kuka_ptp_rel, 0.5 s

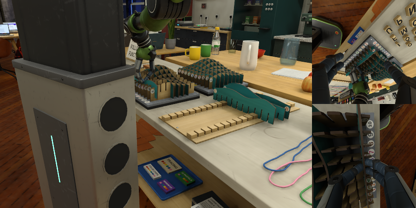R joints -61 37 45 -31 -81 -95, 394 281 89, -17 2 -99, -93 34 16, 1, tips 0 -9 145, 12 9 146, -12 9 146. L joints 68 -5 118 51 -88 147, 338 485 209, 30 -31 -90, 93 31 20, 94, tips 0 56 146, 12 -55 147, -12 -55 146. Torso joints 816. Base. Camera -376 -434 381, 72 60 -36, 64 -77 -1

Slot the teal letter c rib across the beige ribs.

R: GRIP(10.9)
R: SET_thumb({thumb_x 0.0, thumb_y -5.5, thumb_z 0.4})
R: SET_index({index_x 0.0, index_y 4.3, index_z 0.4})
R: SET_middle({middle_x 0.0, middle_y 4.3, middle_z 0.3})
L: GRIP(94.8)
